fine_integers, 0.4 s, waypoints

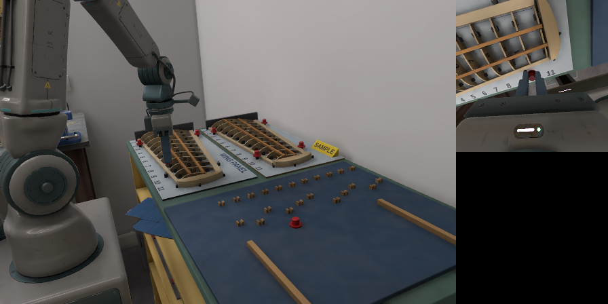R 335 220 71, 0 -1 -100, -25 -97 1, 13. Base. Camera 161 -662 387, 34 88 -34, 92 -39 -7
33525,22037,7127,31091,-3892,50,1295,0,0,0

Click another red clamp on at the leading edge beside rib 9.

32820,24245,4857,31151,-3886,-2,0,-1,1,0
